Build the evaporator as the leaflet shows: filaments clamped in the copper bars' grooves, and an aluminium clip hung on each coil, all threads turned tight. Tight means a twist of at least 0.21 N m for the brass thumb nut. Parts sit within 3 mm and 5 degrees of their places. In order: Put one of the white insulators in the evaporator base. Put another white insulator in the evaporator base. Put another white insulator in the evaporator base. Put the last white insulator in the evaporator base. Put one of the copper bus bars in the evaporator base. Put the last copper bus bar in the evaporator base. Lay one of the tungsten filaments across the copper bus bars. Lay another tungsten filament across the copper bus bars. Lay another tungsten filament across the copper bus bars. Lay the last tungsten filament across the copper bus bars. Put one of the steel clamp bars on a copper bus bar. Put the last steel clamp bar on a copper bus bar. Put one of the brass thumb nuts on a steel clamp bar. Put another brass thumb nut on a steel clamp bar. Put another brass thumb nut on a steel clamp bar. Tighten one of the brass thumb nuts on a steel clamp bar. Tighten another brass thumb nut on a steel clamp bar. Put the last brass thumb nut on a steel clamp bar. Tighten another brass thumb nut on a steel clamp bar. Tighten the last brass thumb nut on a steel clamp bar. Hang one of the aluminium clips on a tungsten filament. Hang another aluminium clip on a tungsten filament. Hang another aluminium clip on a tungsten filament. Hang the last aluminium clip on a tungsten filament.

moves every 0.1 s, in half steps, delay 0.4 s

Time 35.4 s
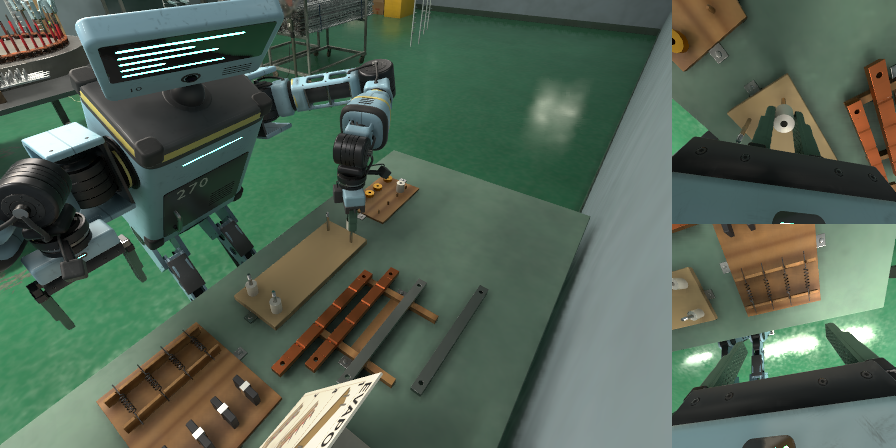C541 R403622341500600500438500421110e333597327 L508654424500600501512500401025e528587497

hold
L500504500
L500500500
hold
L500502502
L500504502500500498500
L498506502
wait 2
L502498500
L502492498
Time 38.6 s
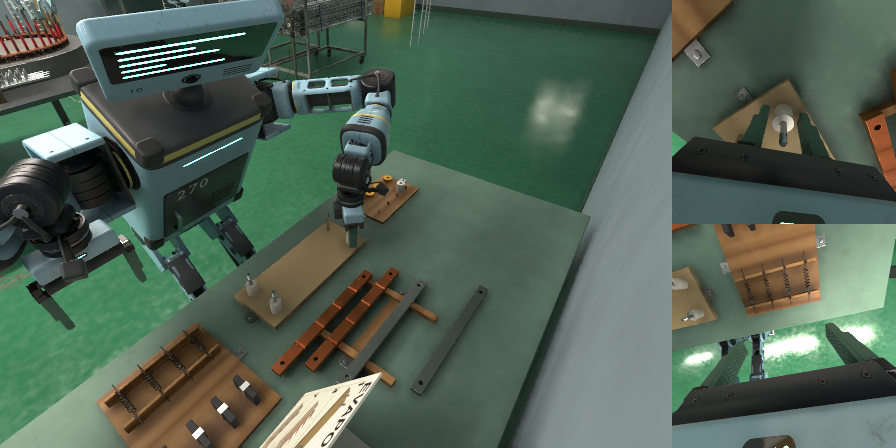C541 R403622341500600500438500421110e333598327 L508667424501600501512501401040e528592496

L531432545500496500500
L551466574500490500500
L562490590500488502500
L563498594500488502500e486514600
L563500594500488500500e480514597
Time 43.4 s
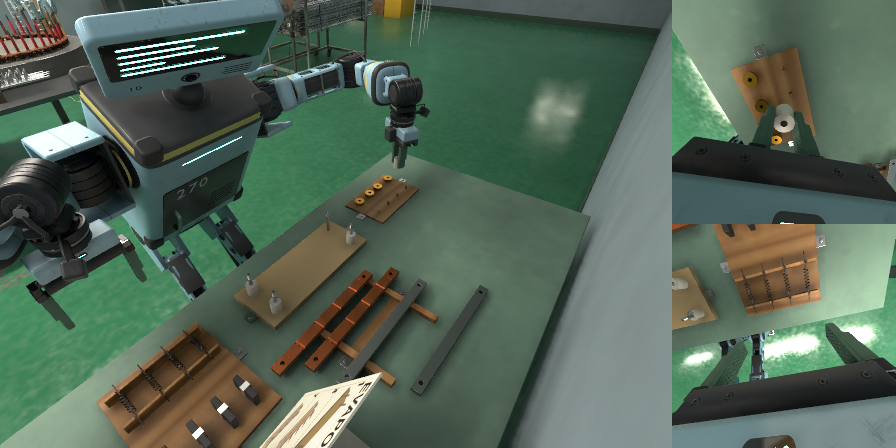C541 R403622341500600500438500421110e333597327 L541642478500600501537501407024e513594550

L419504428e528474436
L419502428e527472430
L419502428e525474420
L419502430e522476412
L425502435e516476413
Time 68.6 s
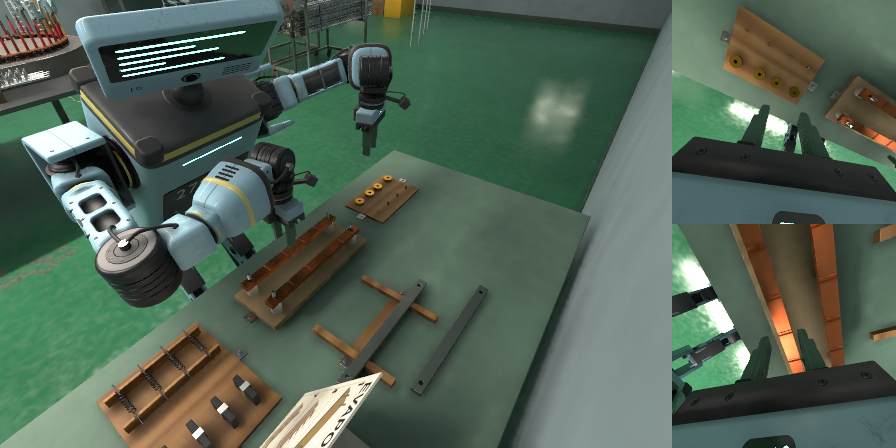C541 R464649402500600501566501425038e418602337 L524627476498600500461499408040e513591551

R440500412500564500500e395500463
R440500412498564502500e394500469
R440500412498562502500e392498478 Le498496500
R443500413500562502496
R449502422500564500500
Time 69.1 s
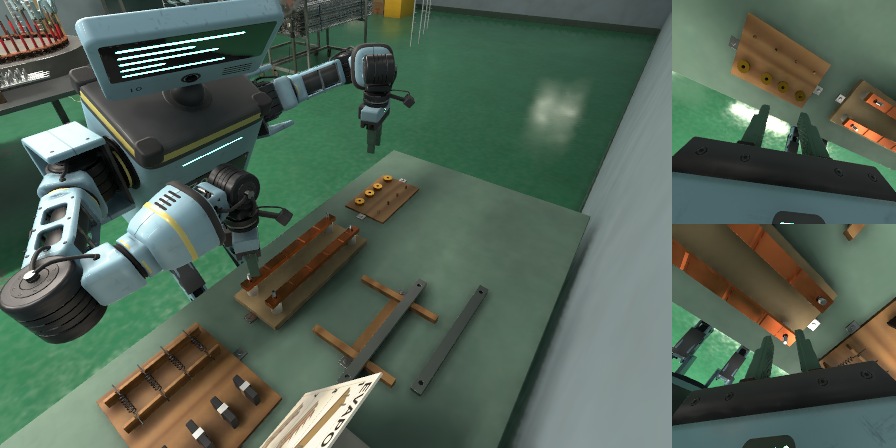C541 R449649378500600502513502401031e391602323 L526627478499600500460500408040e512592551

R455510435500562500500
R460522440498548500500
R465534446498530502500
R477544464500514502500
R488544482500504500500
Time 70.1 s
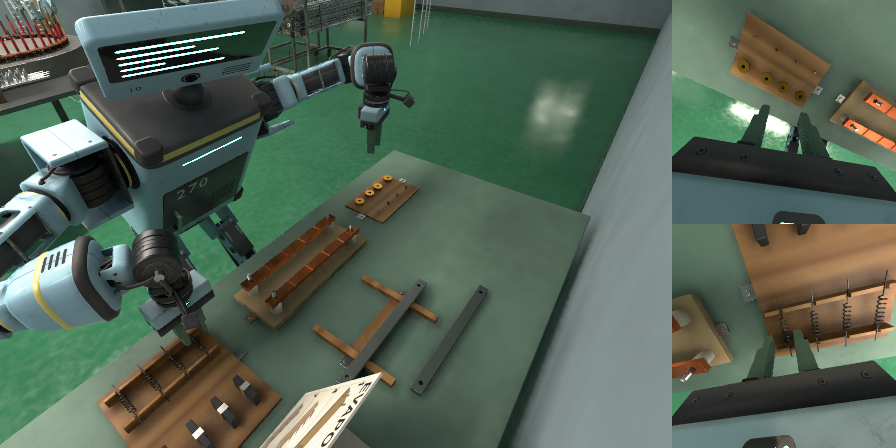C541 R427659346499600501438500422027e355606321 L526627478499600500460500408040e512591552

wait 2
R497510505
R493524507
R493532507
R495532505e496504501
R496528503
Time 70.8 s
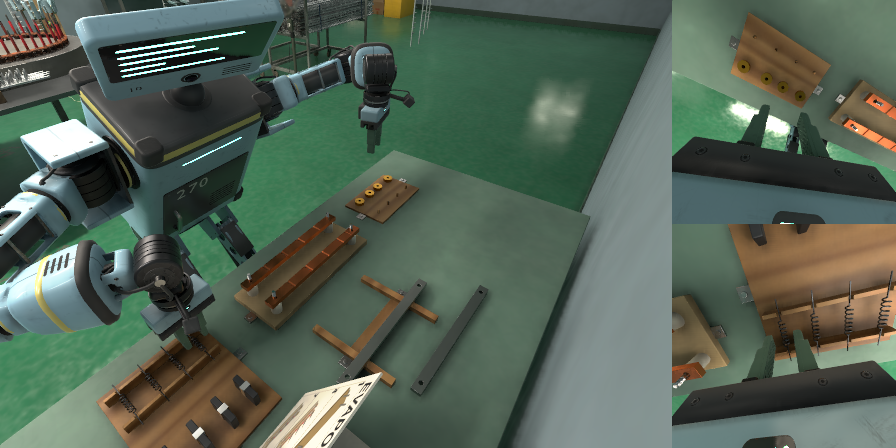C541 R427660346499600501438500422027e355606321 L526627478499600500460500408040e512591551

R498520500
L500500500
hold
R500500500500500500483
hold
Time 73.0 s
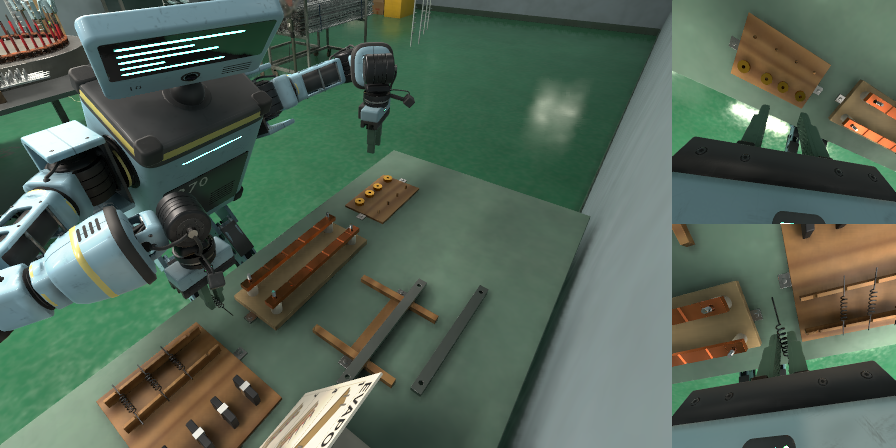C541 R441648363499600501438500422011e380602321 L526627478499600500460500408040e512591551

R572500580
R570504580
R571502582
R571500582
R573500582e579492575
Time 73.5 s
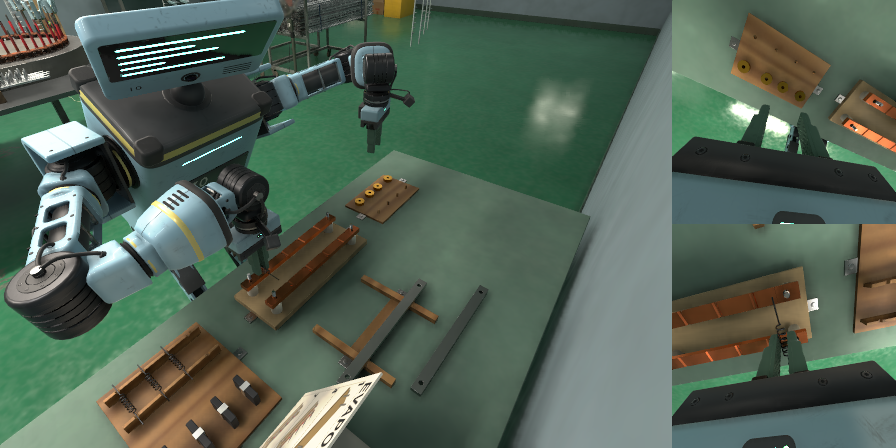C541 R458648384499600501438500422011e404600329 L526627478499600500460500408040e512591551

R572502580e572490578
R567504577
R557512564
R544526549
R528538527
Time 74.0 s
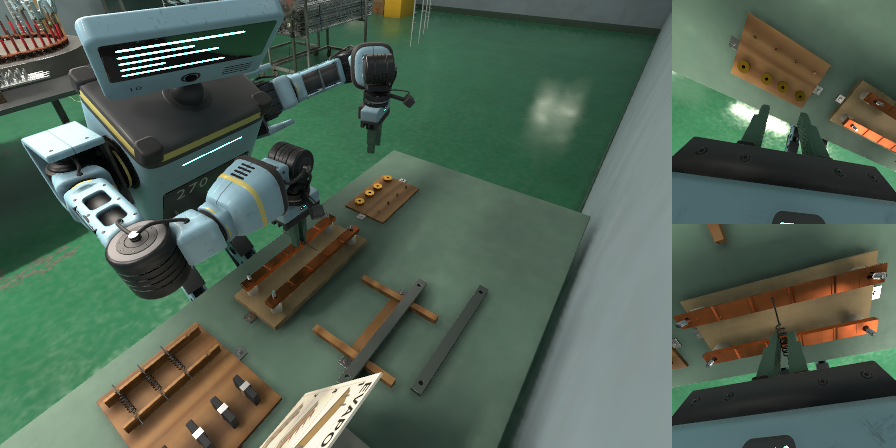C541 R479649408499600501438500422011e432600351 L526627478499600500460500408040e512591551

R512542512
R505528503
R500512500
hold
hold
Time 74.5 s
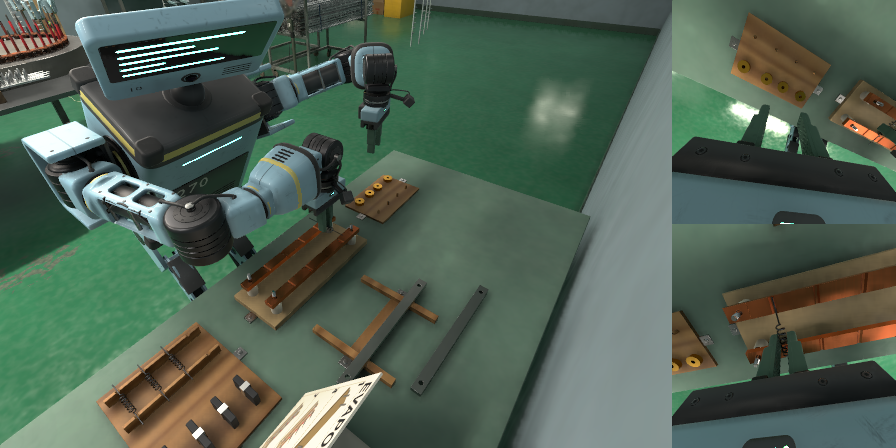C541 R491654421499600501438500422011e440602363 L526627478499600500460500408040e512591551

hold
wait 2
R500506500
R500512500
R500514500
R500510500500500500515
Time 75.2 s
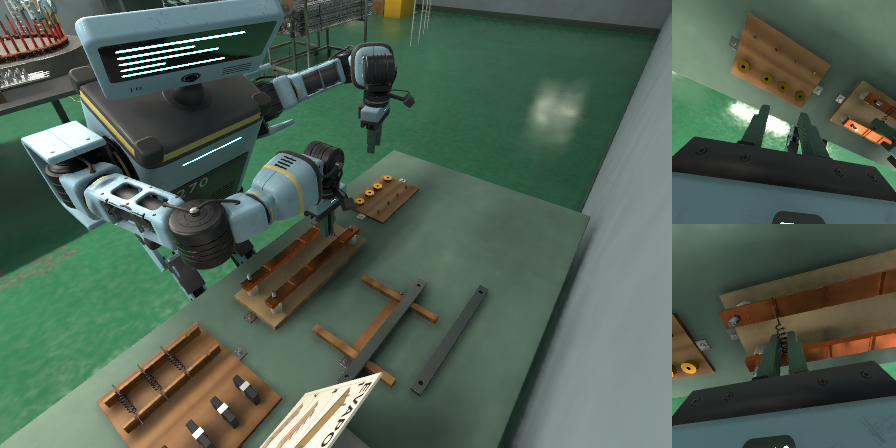C541 R491658422499600501438501422011e440605363 L526627478499600500460500408040e512591551

R500506500
hold
hold
R500498500
R500480500
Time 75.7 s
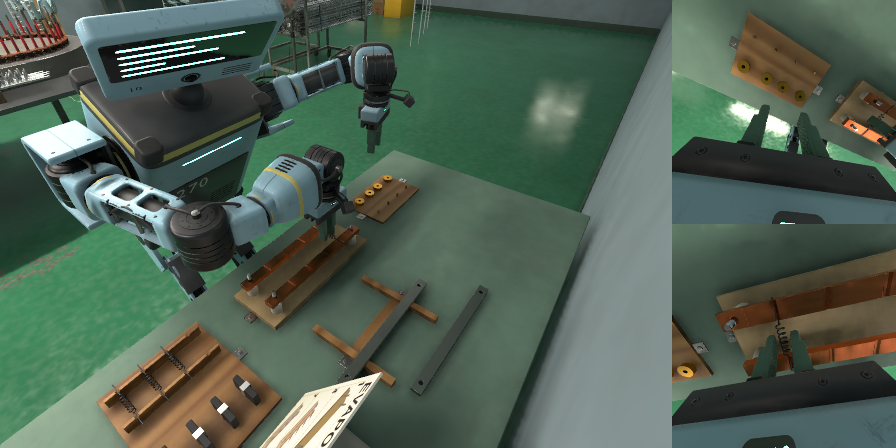C541 R491660422499600501438501422026e440606363 L526627478499600500460500408040e512591551

R497460496
R482446481e487466476
R466444460e473464454
R448464439
R435486425
R429500418
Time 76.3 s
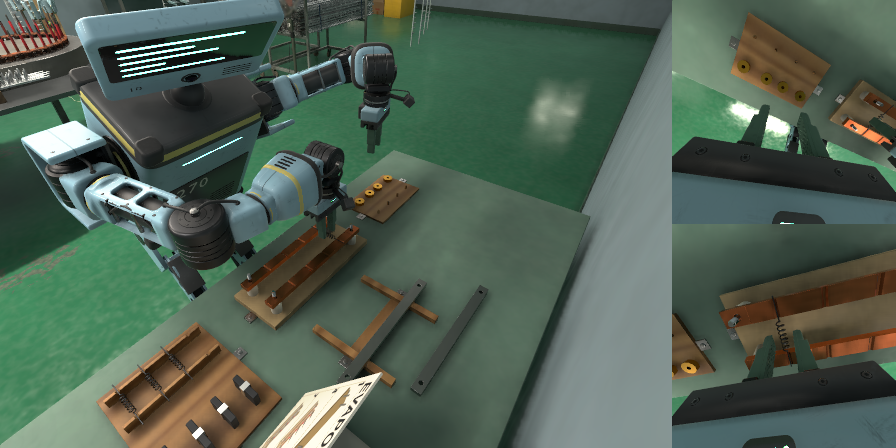C541 R491655421499600502438501422026e439602361 L526627478499600500460500408040e512591551

R427502418
R427500418e419500430
R427500418e412496433
R427500418
R430502420
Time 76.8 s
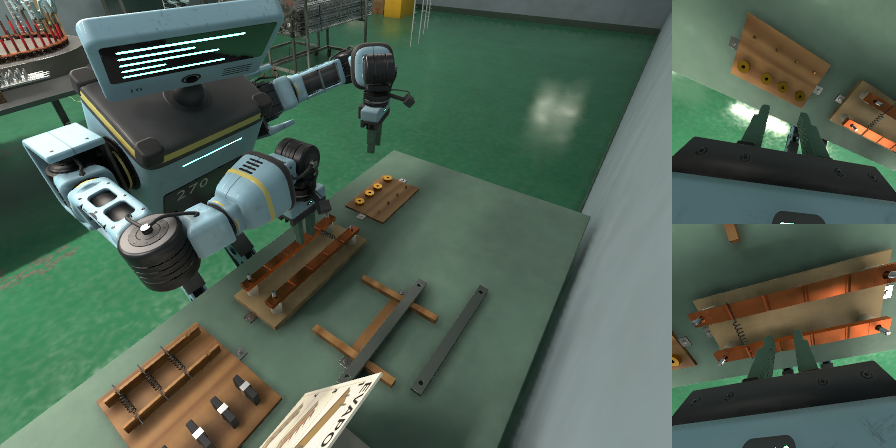C541 R477649405500600501438501422026e427600345 L526627478499600500460500408040e512591551

R430500420
R429500418
R430500420
R427500418e388496477
R427500418e387496485
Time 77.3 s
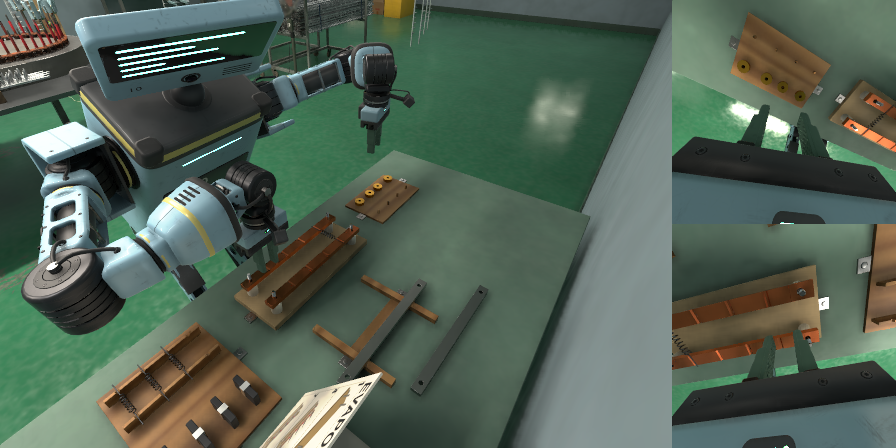C541 R456649380500600502438501422026e397601325 L526627478499600500460500408040e512591551

R430500420e391498494
R430502420e388498501
R430504420
R435520425
R445536435
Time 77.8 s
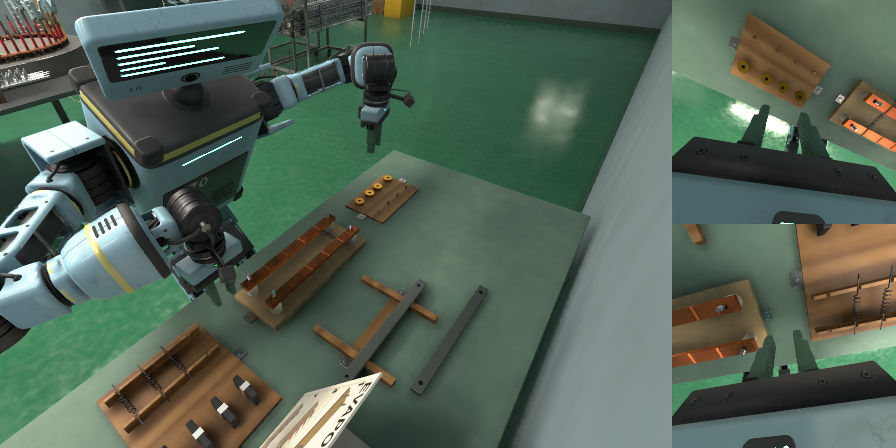C541 R437649358500600501438501422026e367602320 L526627478499600500460500408040e512591552

R463546456
R482546479
R495530495
R500512500
hold
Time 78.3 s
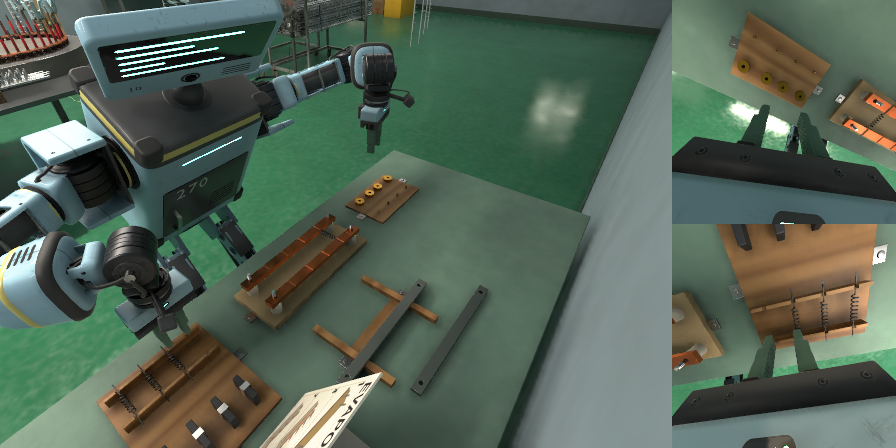C541 R421653340499600501438501422026e346603322 L526627478499600500460500408040e512591552

hold
hold
hold
hold
R500512500
R500524500
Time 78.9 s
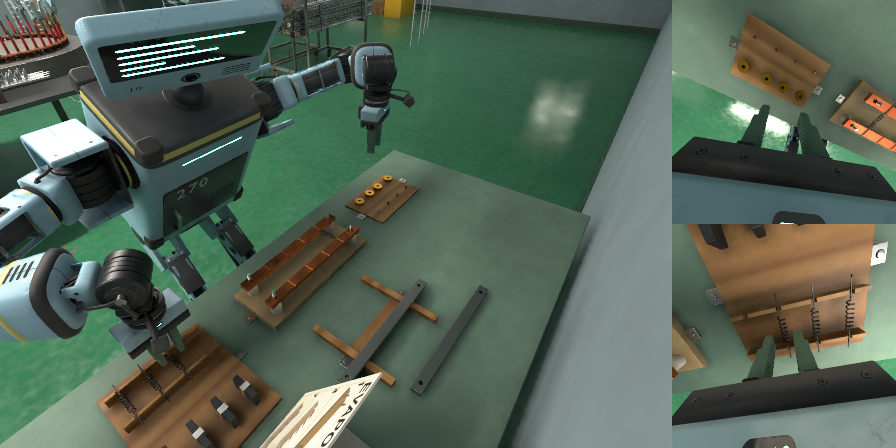C541 R418659338499600501438500422026e343604323 L526627478499600500460500408040e512591551

R500532500
R500534500
R500528500
R500518500
R500508498
hold
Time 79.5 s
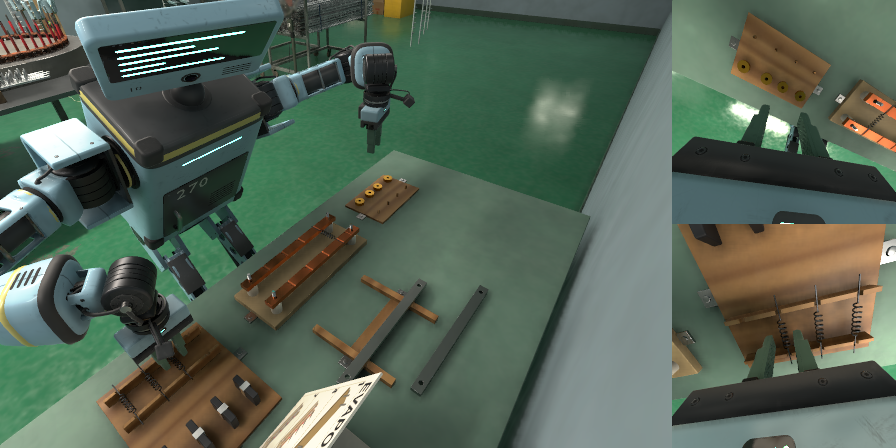C541 R418666338499600501438500422026e343606324 L526627478499600500460500408040e512591551

R500500500
R500500500500502500483
hold
R500500500
hold
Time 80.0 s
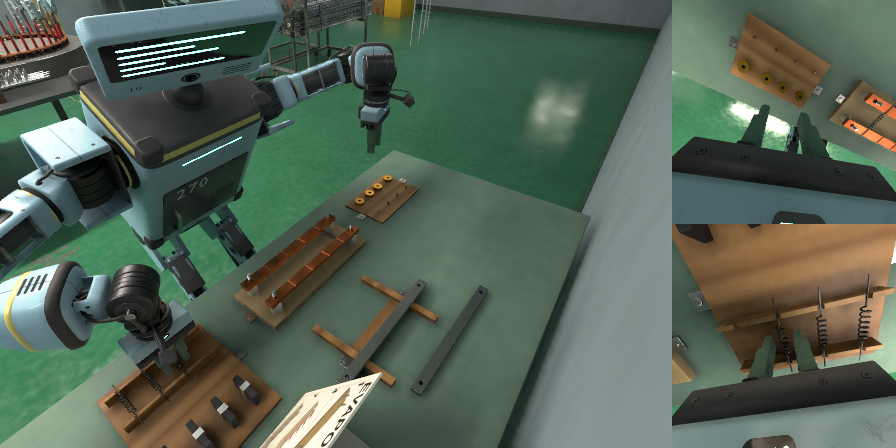C541 R418668337499600501438500422026e343607324 L526627478499600500460500408040e512591551

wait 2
R500482500500500500496
R500464500500500500508
R500442502
R505430507e507478497
R523428526e533476490
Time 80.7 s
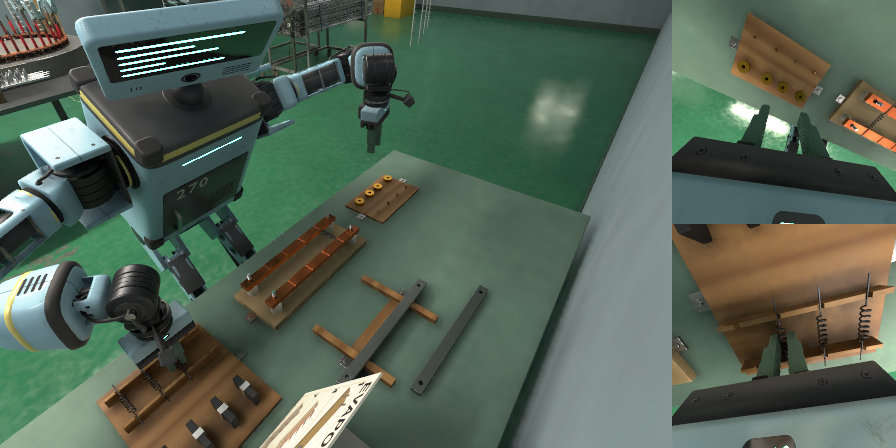C541 R418668338499600501437500422011e343607324 L526627478499600500460500408040e512591551

R543438547e562482484
R559464566e584488482
R569488576
R570500578
R570502580
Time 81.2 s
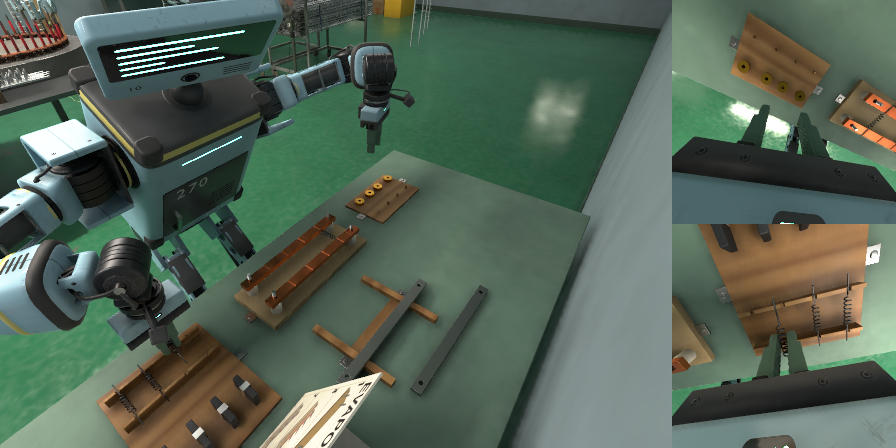C541 R420653340499600501437500422011e346602323 L526627478499600500460500408040e512591551

R572502580
R572502580
R572502580e608494524
R570502580
R570500580
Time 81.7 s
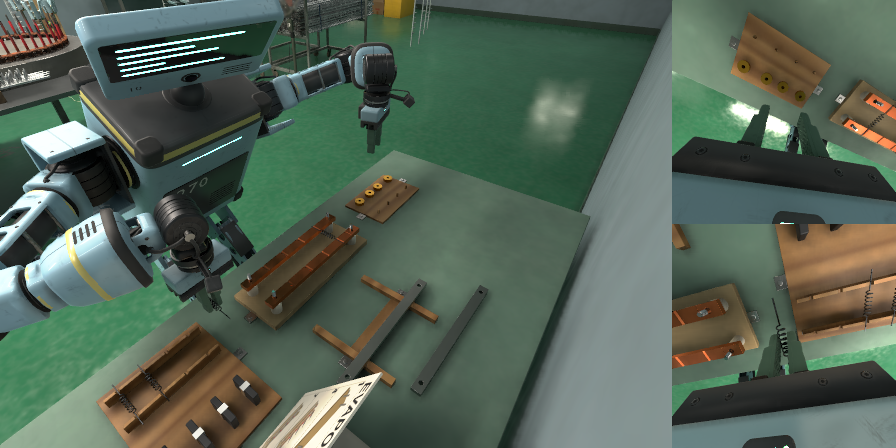C541 R438648359499600501437500422011e373601320 L526627478499600500460500408040e512591551

R570500580
R572502580
R572502580
R570502578e583492564
R567502575
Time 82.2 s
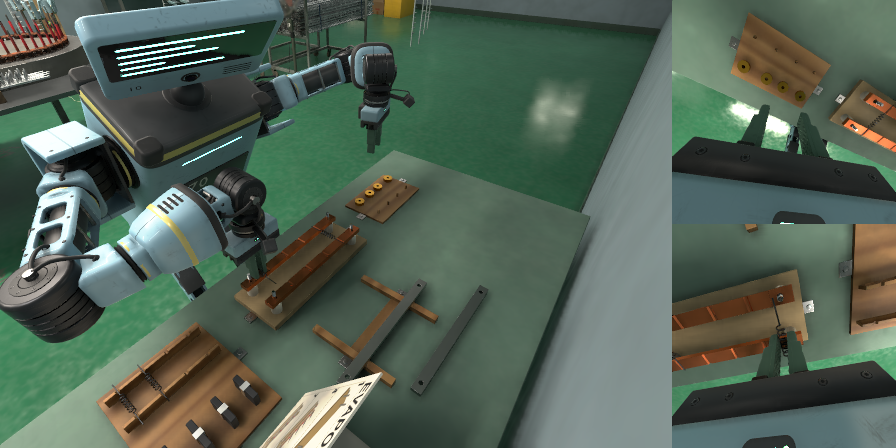C541 R457649381499600501437500422011e402601327 L526627478499600500460500408040e512591551

R557512564
R542526549
R524540528
R512542510
R504528501
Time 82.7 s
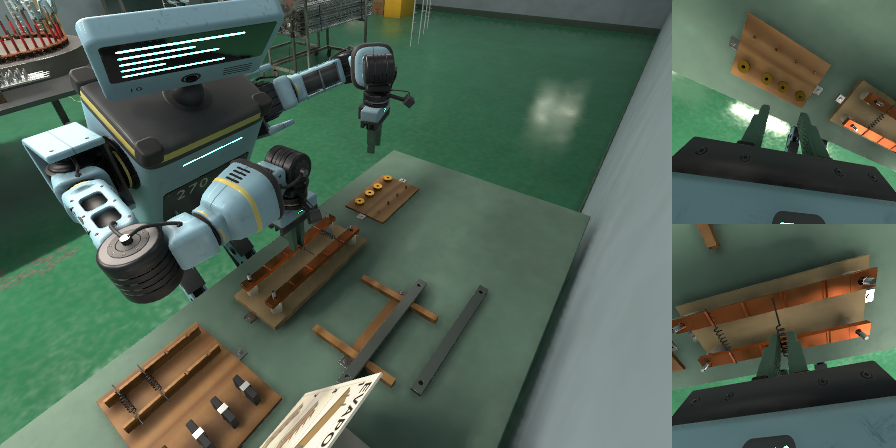C541 R478649404499600501437500422011e429601347 L526627478499600500460500408040e512591551

R500510500
hold
hold
hold
hold
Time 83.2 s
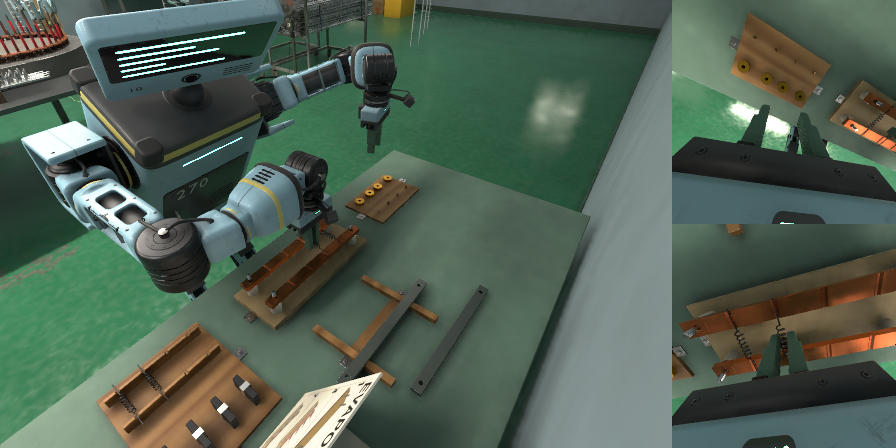C541 R482658410499600501437501422011e432605351 L526627478499600500460500408040e512591551

R500500500
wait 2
R500508500500498500500
R500514500
R500514500
R500510500500500498515
hold
R500500500500500500500
R500500500
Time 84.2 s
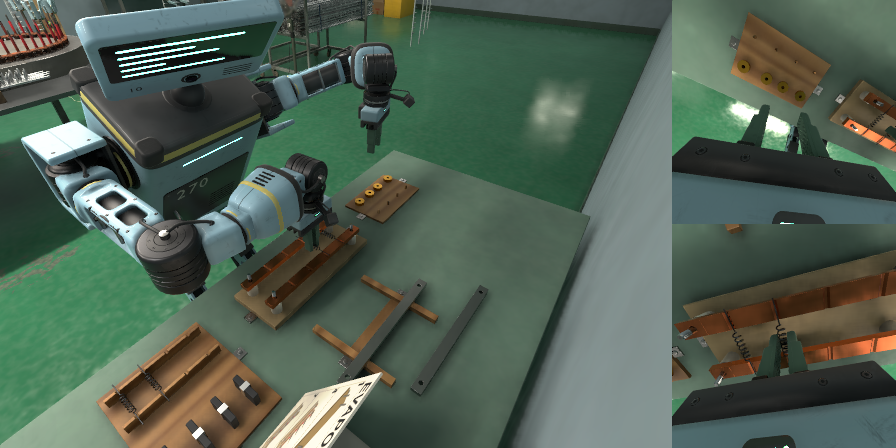C541 R482660410499600501438501422011e432606351 L526627478499600500460500408040e512591551

hold
hold
R500496500
R500482500
R497462496
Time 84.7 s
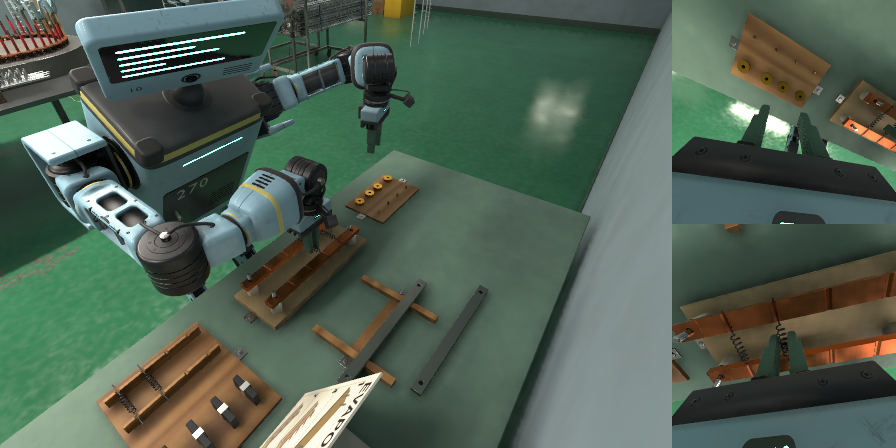C541 R482661410500600501438501422026e432607351 L526627478499600500460500408040e512591551

R484446481e486466482
R466444462e466464462
R448462441e447480445
R435488427e431496436
R430500420e418504432
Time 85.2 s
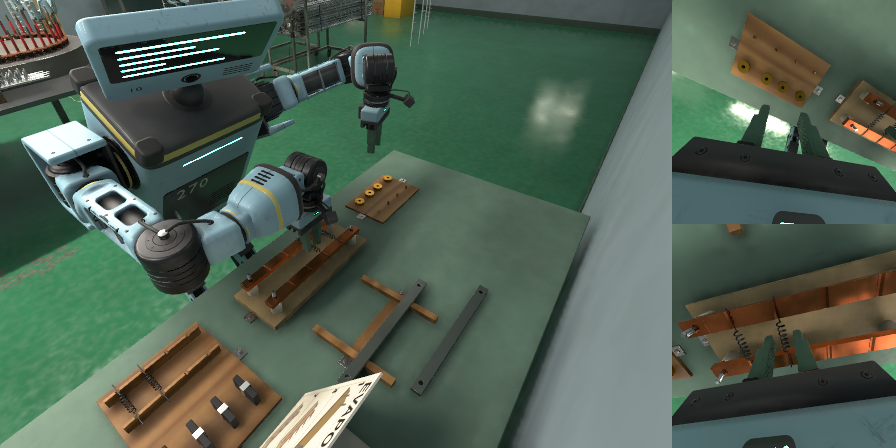C541 R482655409500600501438501421026e431603349 L526627478499600500460500408040e512591551

R430500420e413504437
R430500422e410504446
R430500422e403502449
R432500421
R430500420
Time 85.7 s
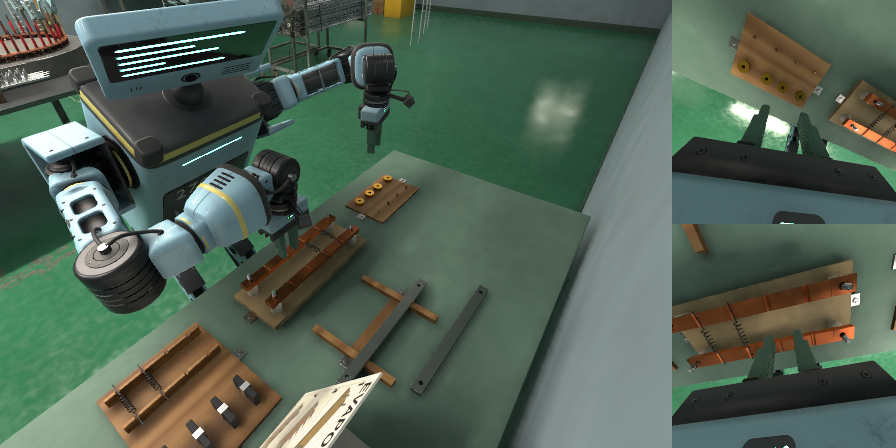C541 R466649391500600501438501422026e411601332 L526627478499600500460500408040e512591551

R430500420
R430500422
R430500422e394496490
R430500420e391496496
R432500419e395498504
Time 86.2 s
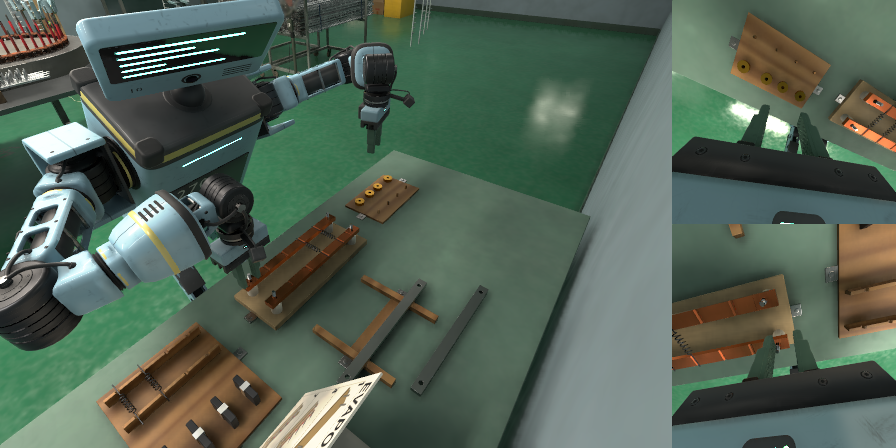C541 R447649370500600501438501422026e383602321 L526627478499600500460500408040e512591551

R430502422e398496511
R430500422
R432506421
R438522428
R445536435
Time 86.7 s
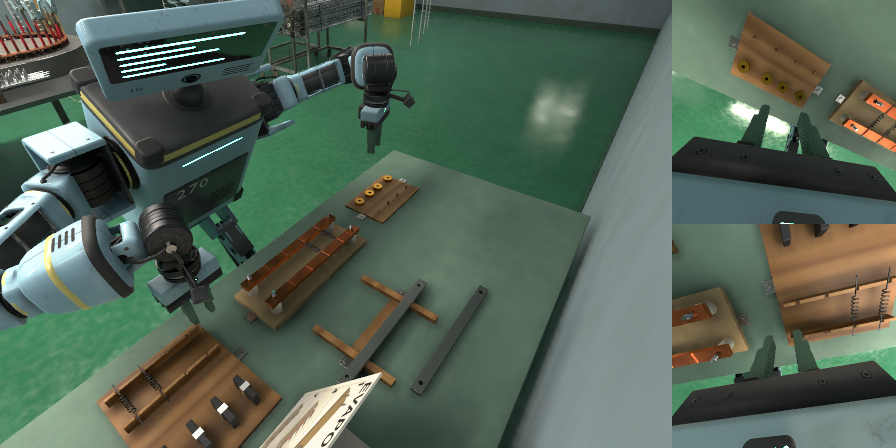C541 R429649348500600501438501421026e354601321 L526627478499600500460500408040e512591551

R464546458
R482544481
R495528495
R500512498
hold
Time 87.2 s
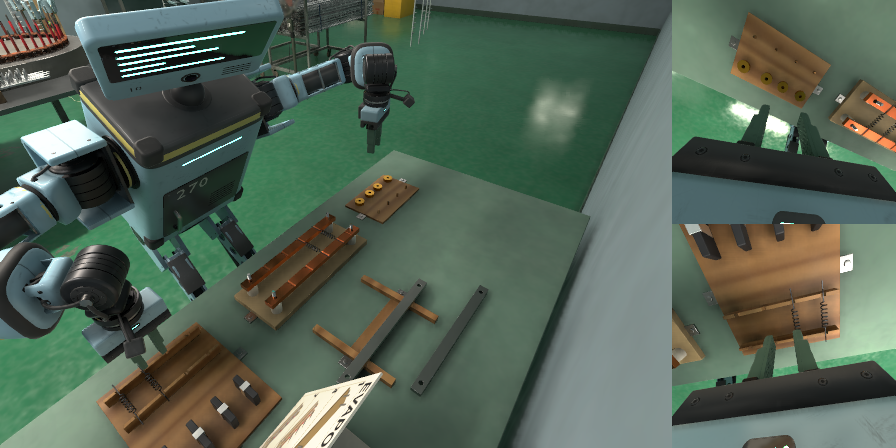C541 R412654329500600501438501422026e334602326 L526627478499600500460500408040e512591551

hold
hold
hold
hold
R500512502
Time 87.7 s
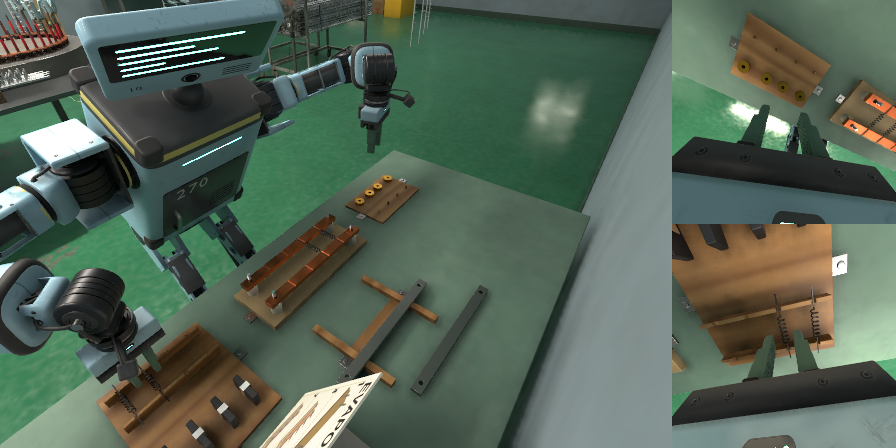C541 R411659327500600501438500421026e334603327 L526627478499600500460500408040e512591551

R500524502
R500532500
R500532498
R498528500
R500518500
R500510500
hold
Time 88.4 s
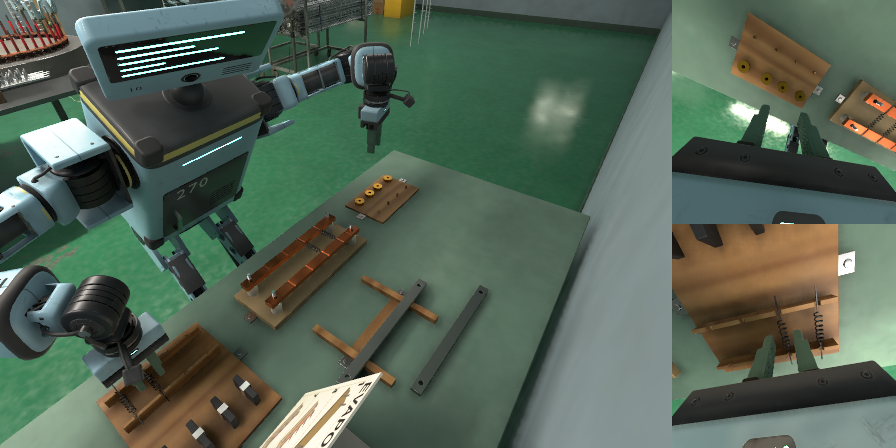C541 R411665328499600501438500421026e334604327 L526627478499600500460500408040e512591551

hold
R500498500500502500484
hold
R500500500500500500500
hold
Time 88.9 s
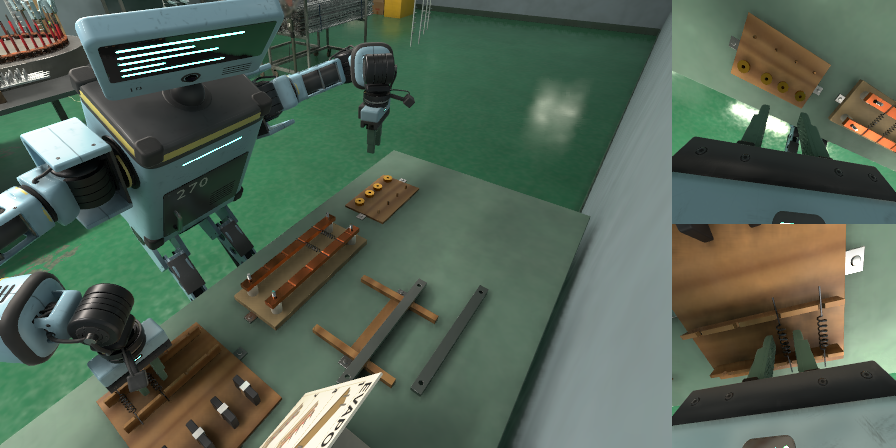C541 R410668328500600501438500421026e334605327 L526627478499600500460500408040e512591551

R500500500
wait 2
R500484500
R500464500
R500444502
R505432505
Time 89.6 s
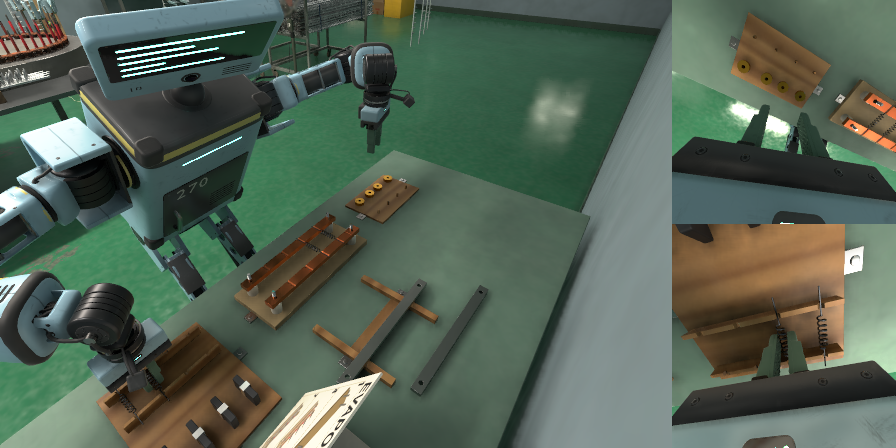C541 R411668328499600501438500422012e334605327 L526627478499600500460500408040e512591551

R523428522
R541436545e549484480
R557462563e571488476
R567486573e587498475
R570500578e594500478
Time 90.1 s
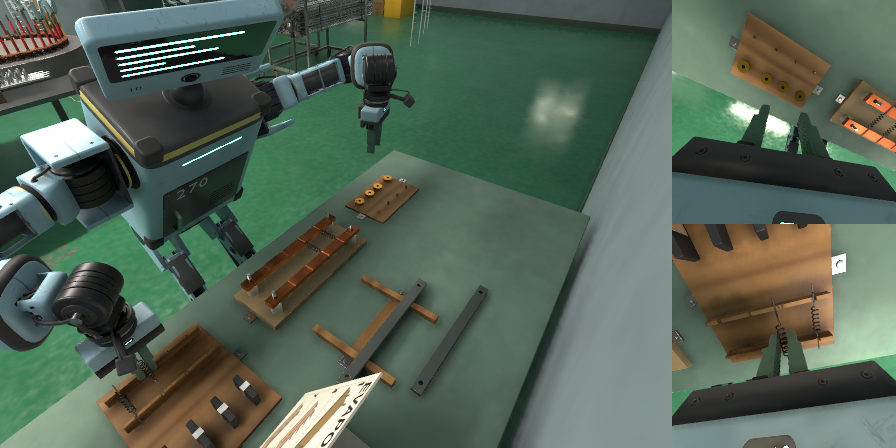C541 R413653330500600501438500422012e336603326 L526627478499600500460500408040e512591551

R568502579
R570502580
R570504578
R570500578
R569500576e606496512
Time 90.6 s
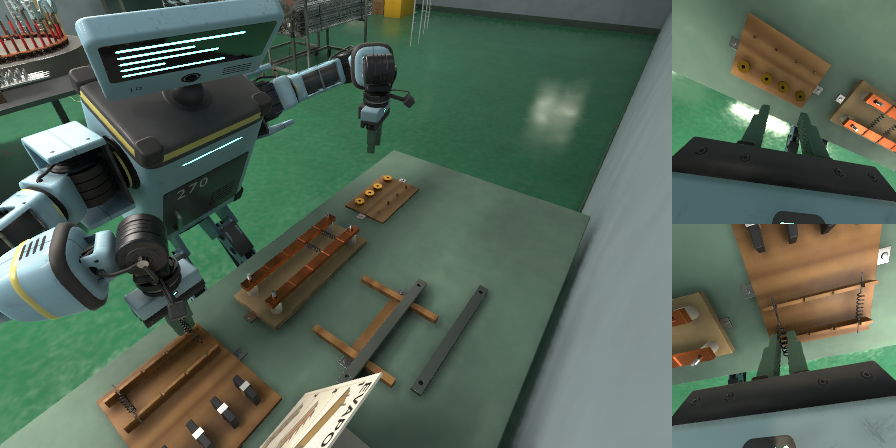C541 R430648349499600501438500422012e359601320 L526627478499600500460500408040e512591551

R570502578e608496520
R570502578e608496530
R570500578
R569500576
R567504577
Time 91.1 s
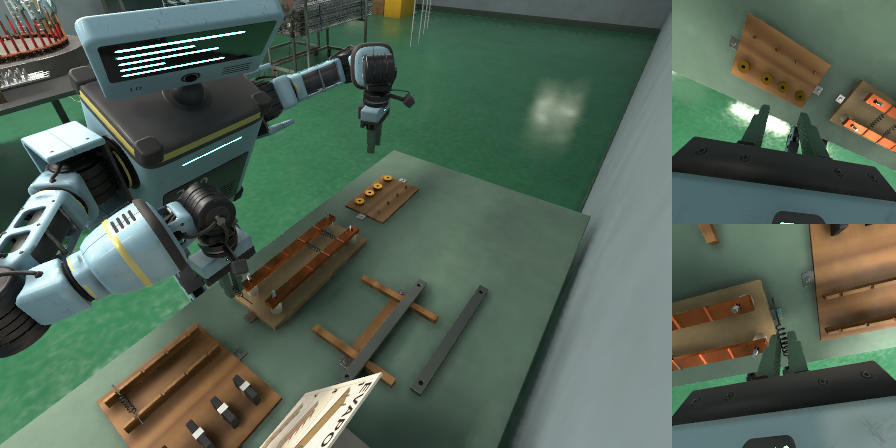C541 R447649368499600501438500422012e383602321 L526627478499600500460500408040e512591551

R565504575
R554514561
R539528545e545508534
R523538526
R510540510
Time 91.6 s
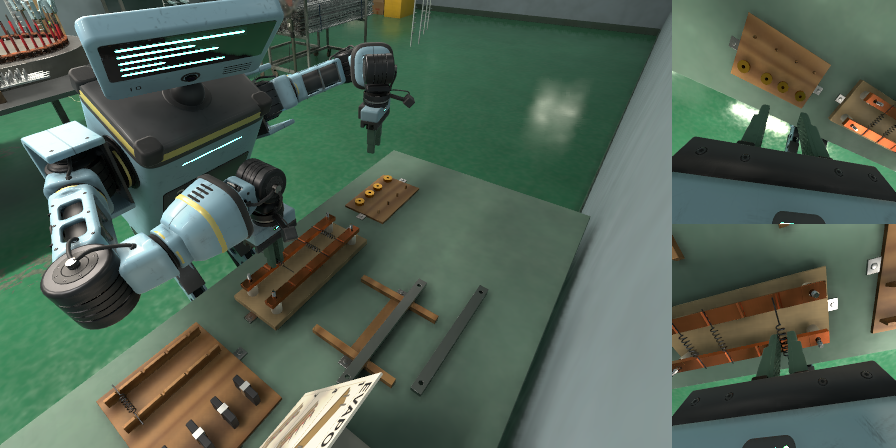C541 R467649391499600501438500422012e415602335 L526627478499600500460500408040e512591551

R503528504
hold
R500502500
hold
hold
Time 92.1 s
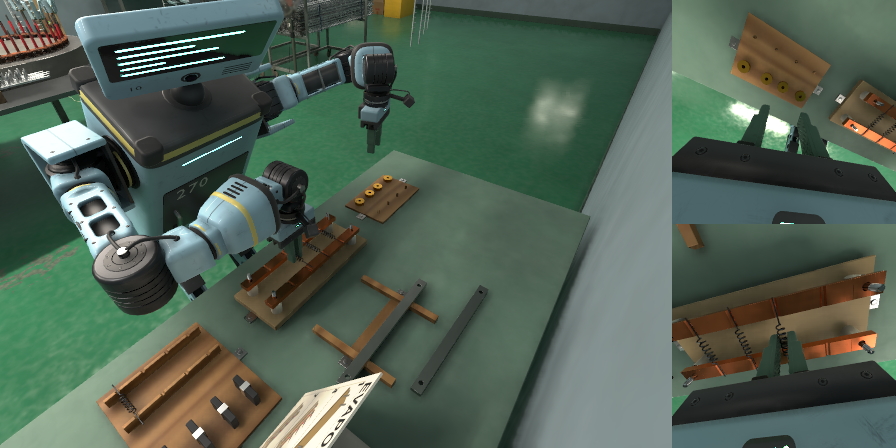C541 R473658398499600501438501422012e421605340 L526627478499600500460500408040e512591551

hold
hold
R500506500
R500514500
R500514500
R500510500500500500515
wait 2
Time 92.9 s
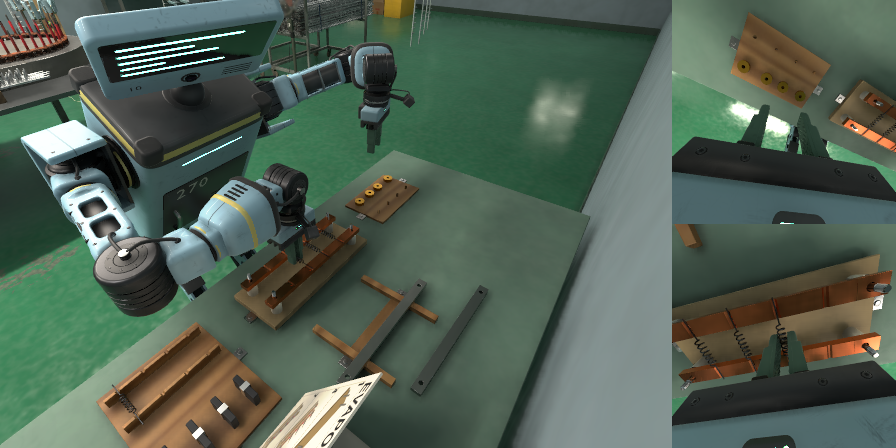C541 R473659398500600501438501422012e421606340 L526627478499600500460500408040e512591552

hold
R500496500
R500478500
R497458494
R479446475
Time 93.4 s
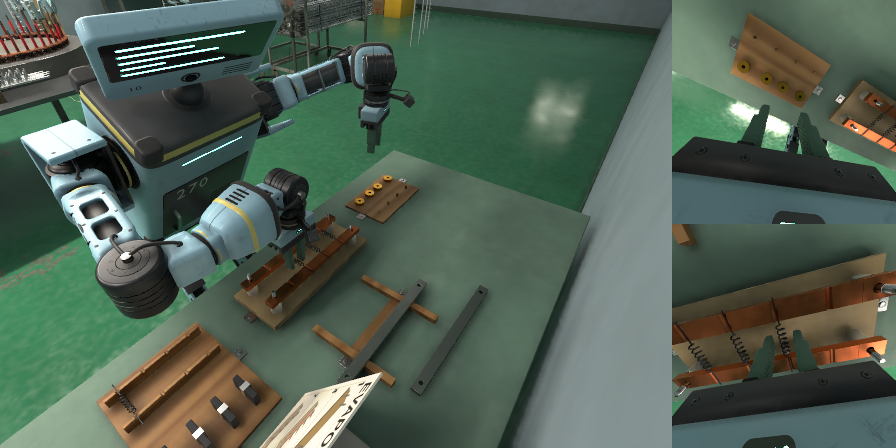C541 R473661398499600501438501422027e421607340 L526627478499600500460500408040e512591551

R458448453
R442466432e429480450
R430488420e410490446
R425500415e396500446
R425500415e391504453
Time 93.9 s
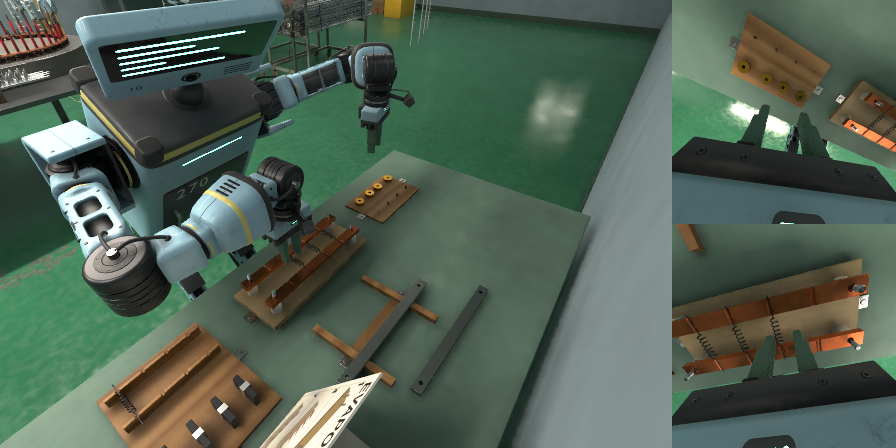C541 R470652395500600501438501422027e419603338 L526627478499600500460500408040e512591552

R425500415e385502461
R425500415
R425500415
R425502415
R425500417
